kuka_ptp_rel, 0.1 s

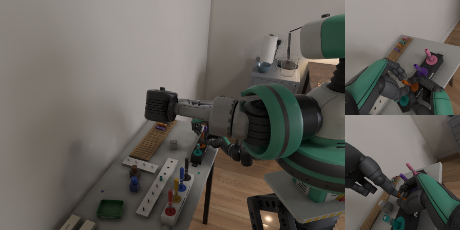R joints 27 5 -75 77 116 43 -3, 457 201 74, 44 87 -21, 89 -45 1, 7, tips 15 36 124, 23 58 125, 4 58 125, -11 43 56, -22 42 51. L joints 89 54 -110 119 38 -80 110, 458 204 111, -1 -1 -100, -85 -53 1, 20, tips 15 -29 124, 23 -64 125, 6 -64 126, -10 -40 66, -22 -39 60. Torso joints 293. Base. Camera -469 573 840, 82 -20 -54, -24 -97 0

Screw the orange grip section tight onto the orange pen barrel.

R: GRIP(0.0)
L: PTP_REL {A1 -2.15, A2 -3.52, A3 3.05, A4 -4.00, A5 4.04, A6 -6.64, A7 8.72}
L: GRIP(20.0)
